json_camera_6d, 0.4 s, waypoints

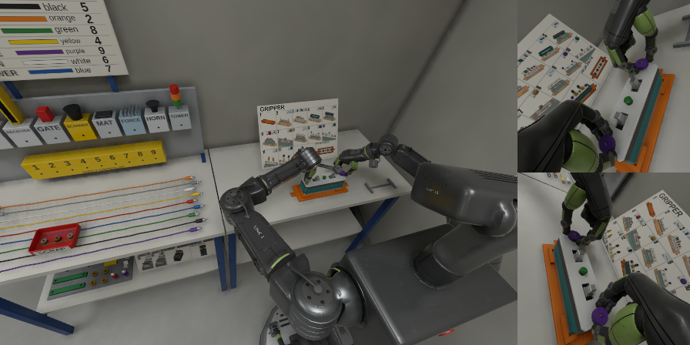R 373 -1 1028, -5 69 73, -86 -40 32, 20, tips 14 29 124, 23 64 125, 7 63 125, -10 40 61, -20 40 54. L 208 26 986, -6 70 71, -34 66 -67, 19, tips 16 -29 125, 24 -63 125, 6 -64 125, -10 -40 61, -21 -40 55. Base. Camera 815, 7 -69 -72
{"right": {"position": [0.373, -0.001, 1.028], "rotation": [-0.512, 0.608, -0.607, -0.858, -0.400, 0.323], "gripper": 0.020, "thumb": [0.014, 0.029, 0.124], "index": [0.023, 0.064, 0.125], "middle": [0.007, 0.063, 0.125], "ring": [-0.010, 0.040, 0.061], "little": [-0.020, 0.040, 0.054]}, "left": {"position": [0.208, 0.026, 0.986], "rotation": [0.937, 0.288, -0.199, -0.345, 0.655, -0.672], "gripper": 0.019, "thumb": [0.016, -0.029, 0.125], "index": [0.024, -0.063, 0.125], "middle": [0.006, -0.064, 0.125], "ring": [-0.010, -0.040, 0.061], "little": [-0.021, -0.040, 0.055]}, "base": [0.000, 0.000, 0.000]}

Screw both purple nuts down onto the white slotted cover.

{"right": {"position": [0.372, -0.002, 1.028], "rotation": [-0.950, 0.191, -0.248, -0.309, -0.700, 0.644], "gripper": 0.005, "thumb": [0.016, 0.041, 0.121], "index": [0.022, 0.060, 0.124], "middle": [0.006, 0.058, 0.123], "ring": [-0.010, 0.041, 0.058], "little": [-0.021, 0.040, 0.052]}, "left": {"position": [0.209, 0.026, 0.987], "rotation": [0.485, 0.644, -0.592, -0.872, 0.309, -0.379], "gripper": 0.004, "thumb": [0.016, -0.044, 0.121], "index": [0.023, -0.056, 0.124], "middle": [0.006, -0.058, 0.123], "ring": [-0.010, -0.041, 0.057], "little": [-0.021, -0.040, 0.053]}, "base": [0.000, 0.000, 0.000]}
